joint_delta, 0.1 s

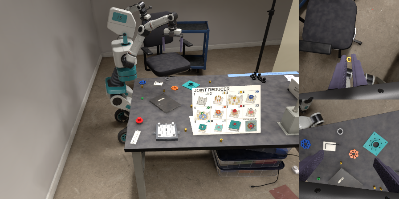R joints 150 -4 115 52 31 114 75, 402 -429 314, 0 0 -100, 84 -54 0, 128. L joints 164 23 -107 87 135 -107 82, 344 134 324, 31 14 -94, 40 -91 0, 12. Torso joints 209. Base. Camera -105 -2002 990, 15 80 -57, 97 -22 -6

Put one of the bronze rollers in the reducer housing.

R502500500503500498498500 L501498500500500499501488 B514501551
